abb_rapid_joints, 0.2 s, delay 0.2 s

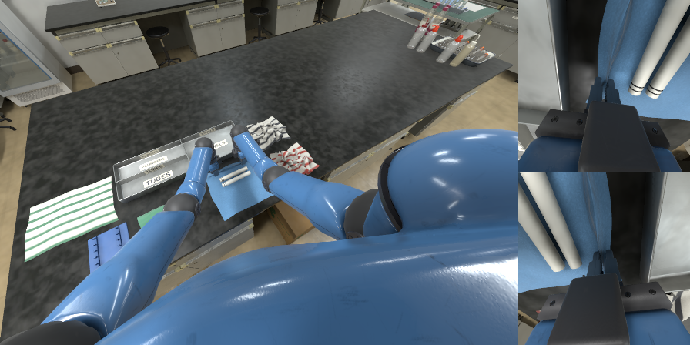R joints -8 38 47 0 -85 -91, 640 -141 793, 1 0 -100, 99 14 1, 10. L joints -20 41 41 0 -82 -62, 622 17 793, 0 0 -100, -99 -14 0, 10. Torso joints 680. Base. Head -21 59. Camera 92 -25 1590, 48 -19 -86, -36 -93 0
T_ROB_R: MoveAbsJ [-7.5,37.8,47.4,0.0,-84.8,-90.6], vmax, fine, tool0;
T_ROB_R: g_MoveTo 10.2;
T_ROB_L: MoveAbsJ [-20.0,41.5,40.6,0.0,-81.9,-61.7], vmax, fine, tool0;
T_ROB_L: g_MoveTo 10.4;
Set_torso [679.9];
Set_base [0.0,0.0,0.0];
Set_head [-21.3,59.0];

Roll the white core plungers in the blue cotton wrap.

T_ROB_R: MoveAbsJ [-7.6,37.1,47.7,0.0,-84.8,-90.6], vmax, fine, tool0;
T_ROB_R: g_MoveTo 5.5;
T_ROB_L: MoveAbsJ [-20.1,40.9,41.2,0.2,-82.2,-61.6], vmax, fine, tool0;
T_ROB_L: g_MoveTo 5.8;
Set_base [-0.1,-0.2,0.0];
